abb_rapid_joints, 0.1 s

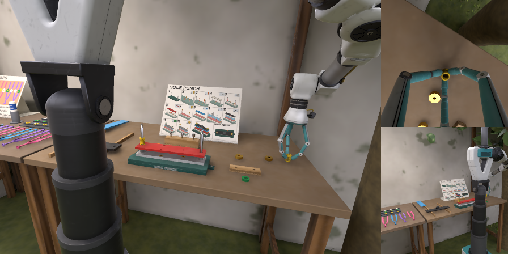R joints 54 68 -80 63 -92 63 -7, 489 -550 26, 0 0 -100, -100 -4 0, 15, tips 0 -12 199, 14 8 199, -11 7 199. Torso joints 487. Base. Camera -311 -327 351, 93 23 -29, 25 -97 4
MoveAbsJ [54.4,67.8,-79.5,63.0,-91.9,63.4,-7.5], vmax, fine, tool0;
g_MoveTo 14.6;
Set_thumb [0.0,-11.8,199.2];
Set_index [14.2,7.8,199.2];
Set_middle [-11.3,6.8,199.1];
Set_torso [487.0];
Set_base [0.0,0.0,0.0];

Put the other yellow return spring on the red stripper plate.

MoveAbsJ [56.1,70.7,-79.3,69.8,-93.5,65.8,-3.2], vmax, fine, tool0;
g_MoveTo 0.3;
Set_thumb [0.0,-3.3,196.6];
Set_index [1.0,0.7,194.2];
Set_middle [-0.1,0.7,195.0];
